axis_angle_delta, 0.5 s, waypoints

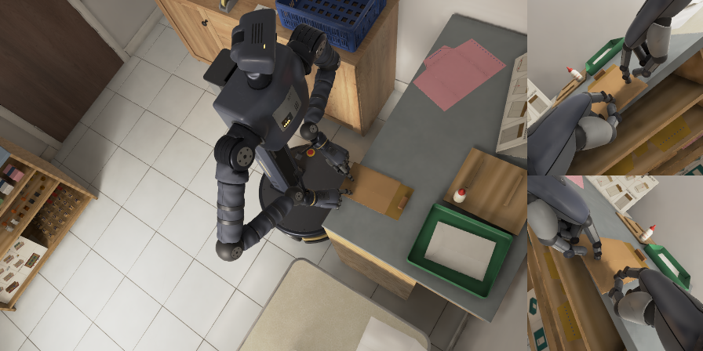R 312 -102 798, 15 12 -98, 78 60 20, 0, tips 33 78 94, 29 110 121, 6 40 64, -10 38 59, -22 37 55. L 267 22 793, 28 -5 -96, -95 13 -28, 0, tips 33 -78 94, 29 -113 120, 5 -40 64, -10 -38 59, -22 -38 54. Base. Camera 717 -478 2454, -40 18 -90, 81 53 -25

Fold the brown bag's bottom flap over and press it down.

right position: -1.2 -0.2 -0.5; rotation: -0.74 0.68 0.03 1.2; thumb: 0.0 0.0 0.0; index: -0.1 -1.1 0.3; middle: 0.0 0.0 0.0; ring: 0.0 0.0 0.0; little: 0.1 0.0 0.1
left position: -1.3 0.1 -0.5; rotation: 0.40 0.91 -0.08 1.4; thumb: 0.0 0.0 0.0; index: -0.1 1.9 0.5; middle: 0.0 0.0 0.0; ring: 0.0 0.0 0.0; little: 0.0 0.0 0.0
base: 0.0 0.0 0.0
